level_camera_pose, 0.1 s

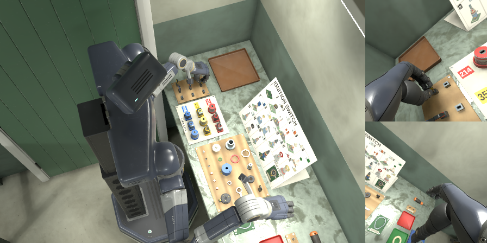R 272 1393 338, 0 100 0, 96 0 29, 96, tips 15 -12 123, 21 106 124, 4 106 125, -13 107 122, -28 104 102. L 59 1777 1094, 0 100 0, -95 0 -30, 1, tips 15 -38 124, 24 -55 125, 6 -54 125, -10 -40 63, -21 -39 56. Base. Camera 1838, -2 90 44, 100 2 0
R568848335500600500596500529096t500500500i500500500m500500500r500500500l500500500 L515944523500600500405500470001t500500500i500500500m500500500r500500500l500500500 B500500500

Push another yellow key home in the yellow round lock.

L516939523500600501405501470000t501490497i499506498m499504498r500500499l501500499
